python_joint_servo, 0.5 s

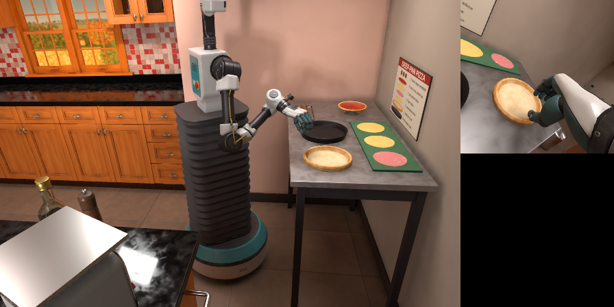R joints -16 21 137 -42 -98 65, 291 -427 124, 18 -42 -89, 31 -83 46, 35, tips 15 22 124, 21 72 125, 4 72 125, -12 73 122, -27 75 109. Torso joints 400. Base. Camera -556 -1580 740, 33 83 -46, 92 -39 -5
arm.servo_j([-0.282, 0.370, 2.386, -0.737, -1.702, 1.139])
arm.gripper.move(0.035)
arm.move_thumb(0.015, 0.022, 0.124)
arm.move_index(0.021, 0.072, 0.125)
arm.move_middle(0.004, 0.072, 0.125)
arm.move_ring(-0.012, 0.073, 0.122)
arm.move_little(-0.027, 0.075, 0.109)
torso.move(0.400)
base.move(0.000, 0.000, 0.000)

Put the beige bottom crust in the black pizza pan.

arm.servo_j([-0.346, 0.481, 2.292, -0.537, -1.673, 1.311])
arm.move_middle(0.004, 0.073, 0.125)
